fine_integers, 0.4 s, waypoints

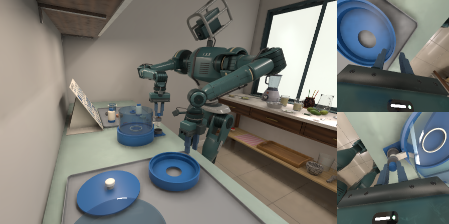R 410 8 130, -1 0 -100, 95 -31 -1, 21. L 476 341 85, 0 0 -100, -100 -8 0, 36. Base. Camera 920 743 407, -59 -75 -28, -79 60 6
41026,836,13017,-25386,-18431,162,2114,47617,34107,8532,-23078,21270,-10,3612,0,0,0

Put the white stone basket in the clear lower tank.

41001,745,13599,-25386,-18431,162,3367,47621,34112,8526,-23080,21268,-10,3612,-2,-1,1
